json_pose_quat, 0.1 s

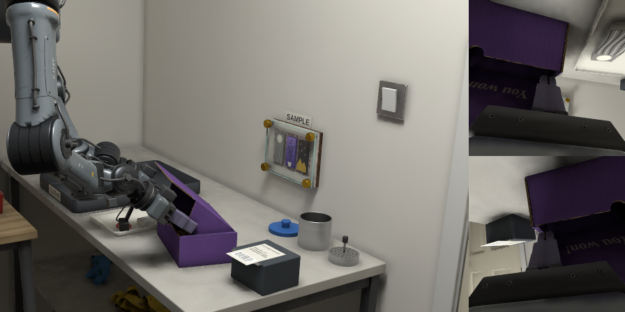R 382 -113 103, 81 6 -59, -6 100 2, 2. L 367 87 102, 81 6 -59, -10 99 -3, 2. Base. Camera 68 -1558 654, 27 93 -25, 96 -26 5
{"right": {"position": [0.382, -0.113, 0.103], "rotation": [0.455, -0.022, 0.890, 0.025], "gripper": 0.002}, "left": {"position": [0.367, 0.087, 0.102], "rotation": [0.454, -0.049, 0.890, 0.010], "gripper": 0.002}, "base": [0.000, 0.000, 0.000]}

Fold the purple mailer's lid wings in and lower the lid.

{"right": {"position": [0.383, -0.112, 0.102], "rotation": [0.450, -0.020, 0.892, 0.025], "gripper": 0.000}, "left": {"rotation": [0.454, -0.051, 0.889, 0.011], "gripper": 0.020}}
